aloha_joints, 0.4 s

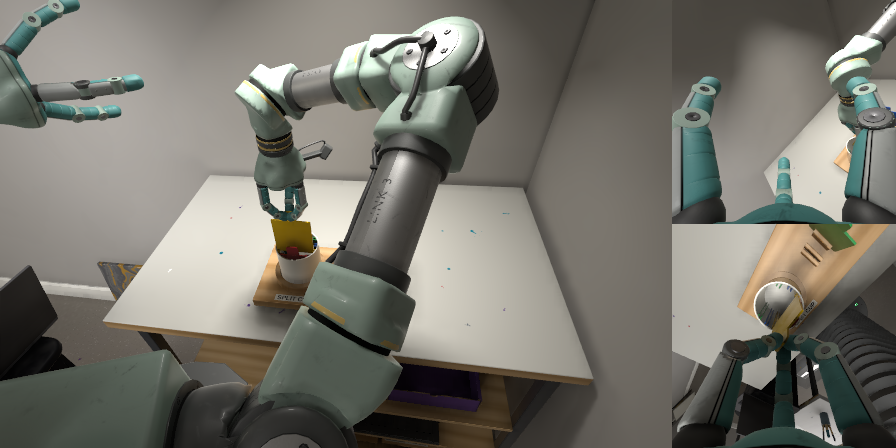R joints -48 142 49 104 -86 83 41, 491 -230 224, 5 1 -100, -97 25 -4, 0, tips 0 -10 146, 4 4 146, -6 3 146. L joints 98 34 -55 124 -141 65 -57, 486 -25 527, 61 -79 -7, -79 -61 -3, 142, tips 0 82 147, 71 -41 147, -71 -41 147. Torso joints 380. Camera -64 -255 672, 74 -9 -66, -18 -98 -6
[1.711, 0.598, -0.961, 2.170, -2.457, 1.137, -0.991, 1.00, 0.000, 0.082, 0.147, 0.071, -0.041, 0.147, -0.071, -0.041, 0.147, -0.844, 2.485, 0.861, 1.810, -1.508, 1.450, 0.715, 0.00, 0.000, -0.010, 0.146, 0.004, 0.004, 0.146, -0.006, 0.003, 0.146, 0.380]

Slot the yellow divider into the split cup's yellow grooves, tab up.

[1.711, 0.598, -0.961, 2.170, -2.457, 1.137, -0.991, 1.00, 0.000, 0.082, 0.147, 0.071, -0.041, 0.147, -0.071, -0.041, 0.147, -0.860, 2.482, 0.857, 1.823, -1.518, 1.426, 0.739, 0.06, 0.002, 0.008, 0.136, -0.013, -0.008, 0.132, 0.007, -0.011, 0.135, 0.380]
